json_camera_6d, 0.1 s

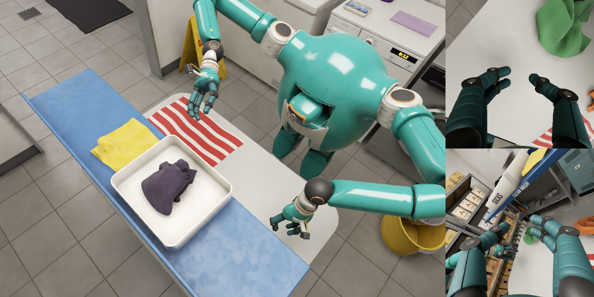R -65 -109 832, -14 90 -40, -68 21 70, 34, tips 0 -26 146, 12 25 147, -12 25 147. L 194 256 898, -23 63 75, -97 -13 -19, 30, tips 0 24 146, 12 -23 147, -12 -23 147. Base. Camera 1809, 2 -55 -83
{"right": {"position": [-0.065, -0.109, 0.832], "rotation": [-0.719, -0.373, -0.586, -0.680, 0.206, 0.703], "gripper": 0.034, "thumb": [0.000, -0.026, 0.146], "index": [0.012, 0.025, 0.147], "middle": [-0.012, 0.025, 0.147]}, "left": {"position": [0.194, 0.256, 0.898], "rotation": [0.018, 0.769, -0.639, -0.973, -0.133, -0.188], "gripper": 0.030, "thumb": [0.000, 0.024, 0.146], "index": [0.012, -0.023, 0.147], "middle": [-0.012, -0.023, 0.147]}, "base": [0.000, 0.000, 0.000]}

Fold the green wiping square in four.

{"right": {"position": [-0.059, -0.100, 0.843], "rotation": [-0.643, -0.358, -0.677, -0.764, 0.239, 0.599], "gripper": 0.034, "thumb": [0.000, -0.026, 0.146], "index": [0.012, 0.025, 0.147], "middle": [-0.012, 0.025, 0.147]}, "left": {"position": [0.190, 0.258, 0.893], "rotation": [-0.059, 0.732, -0.679, -0.970, -0.203, -0.135], "gripper": 0.030, "thumb": [0.000, 0.024, 0.146], "index": [0.012, -0.023, 0.147], "middle": [-0.012, -0.023, 0.147]}, "base": [0.000, 0.000, 0.000]}
